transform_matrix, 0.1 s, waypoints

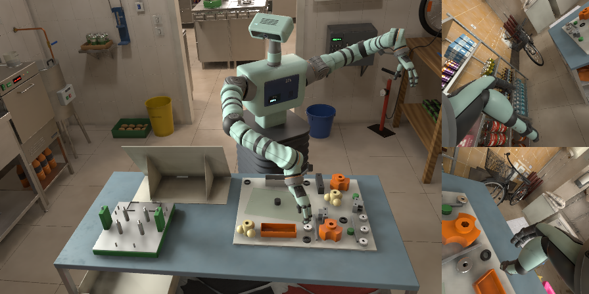R 700 -278 122, 0 0 -100, 98 -18 0, 40, tips 13 13 105, 20 65 106, 5 66 105. L 360 472 329, 0 0 -100, -100 0 0, 81, tips 13 10 103, 18 -89 104, 3 -89 105. Base. Camera 1477 -827 1003, -80 28 -53, 38 92 -9
right matrix: 0.182 0.983 0.001 0.700 0.983 -0.182 -0.001 -0.278 -0.001 0.002 -1.000 0.122; gripper: 0.040; thumb: 0.013 0.013 0.105; index: 0.020 0.065 0.106; middle: 0.005 0.066 0.105
left matrix: 0.000 -1.000 0.003 0.360 -1.000 0.000 -0.003 0.472 0.003 -0.003 -1.000 0.329; gripper: 0.081; thumb: 0.013 0.010 0.103; index: 0.018 -0.089 0.104; middle: 0.003 -0.089 0.105
base: 0.000 0.000 0.000

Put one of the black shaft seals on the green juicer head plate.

right matrix: 0.189 0.982 0.001 0.698 0.982 -0.189 -0.001 -0.281 0.000 0.001 -1.000 0.123; middle: 0.005 0.067 0.105
left matrix: 0.000 -1.000 0.000 0.357 -1.000 0.000 0.000 0.468 0.000 0.000 -1.000 0.331
base: 0.017 0.019 -0.008
